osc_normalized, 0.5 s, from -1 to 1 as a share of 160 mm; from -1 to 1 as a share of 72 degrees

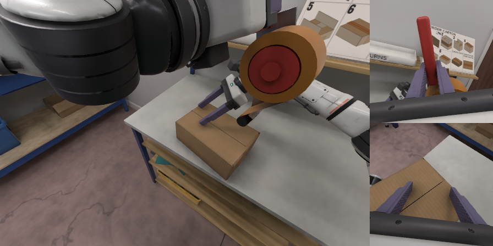R 574 -44 921, -2 68 -73, 100 2 0, 90. L 437 -102 1262, 73 -69 0, -63 -66 41, 22. Base. Head 3 46. Camera 149 4 1295, 70 4 -71, 5 -100 0

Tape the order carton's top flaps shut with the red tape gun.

[0.000, 0.000, 0.000, 0.000, 0.000, 0.000, -0.41, -0.078, -0.440, -0.623, 0.072, -0.065, 0.008, 1.00, 0.000, 0.000, 0.000, 0.000, 0.000]
